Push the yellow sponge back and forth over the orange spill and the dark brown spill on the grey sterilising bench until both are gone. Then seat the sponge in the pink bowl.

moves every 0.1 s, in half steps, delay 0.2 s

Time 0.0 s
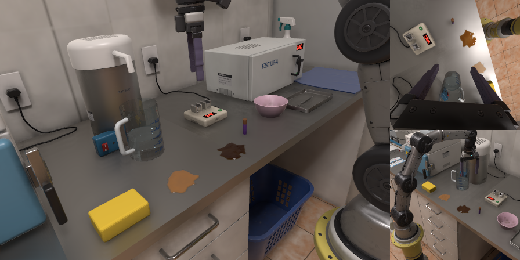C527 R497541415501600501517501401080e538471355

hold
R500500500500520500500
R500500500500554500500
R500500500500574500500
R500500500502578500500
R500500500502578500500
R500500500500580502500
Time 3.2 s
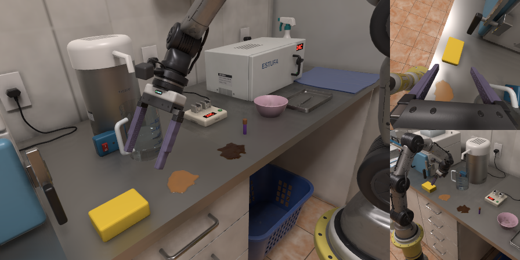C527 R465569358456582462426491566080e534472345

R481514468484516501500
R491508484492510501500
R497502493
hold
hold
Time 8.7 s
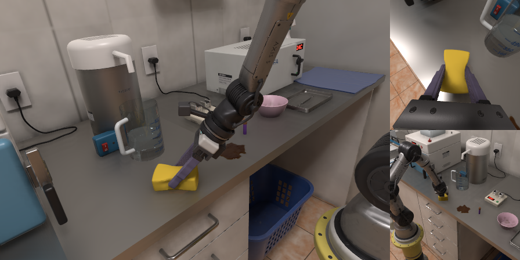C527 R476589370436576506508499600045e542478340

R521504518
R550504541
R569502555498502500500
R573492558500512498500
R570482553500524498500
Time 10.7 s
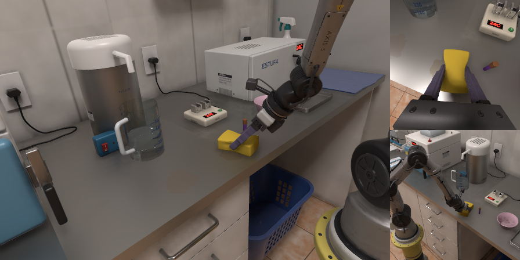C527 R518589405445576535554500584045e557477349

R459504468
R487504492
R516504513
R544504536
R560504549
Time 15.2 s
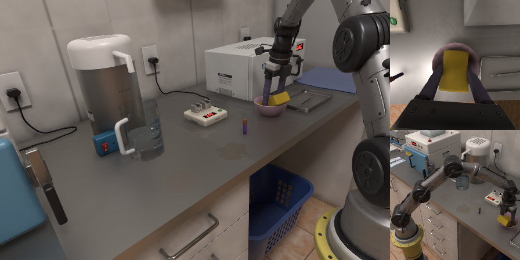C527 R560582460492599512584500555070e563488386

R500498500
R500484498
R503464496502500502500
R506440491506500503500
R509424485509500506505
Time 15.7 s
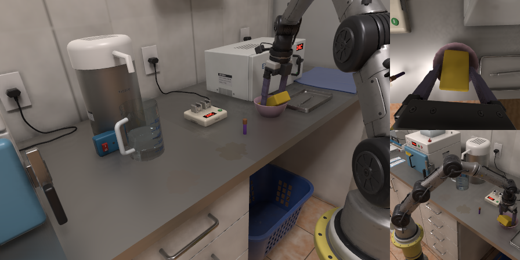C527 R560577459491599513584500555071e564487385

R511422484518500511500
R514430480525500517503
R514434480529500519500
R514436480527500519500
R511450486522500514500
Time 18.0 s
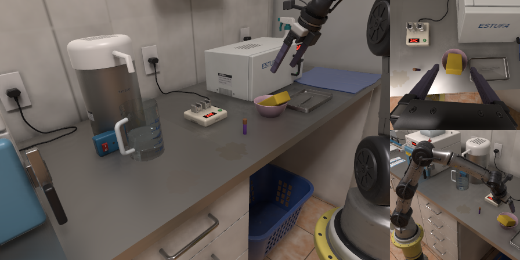C527 R565551452473587542584500555079e569469359

done
